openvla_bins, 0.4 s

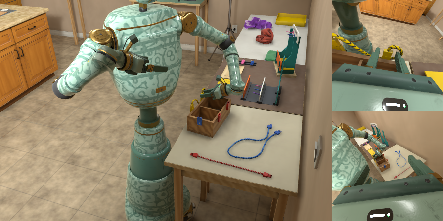R -44 -174 1215, 73 -2 68, 63 40 -67, 110. L 220 -97 1895, -79 13 60, 48 -48 74, 42. Base. Camera 1068, -3 -85 -53

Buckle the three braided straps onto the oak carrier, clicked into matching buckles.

128 128 128 128 128 128 255 156 123 100 120 137 111 97 128 128 128
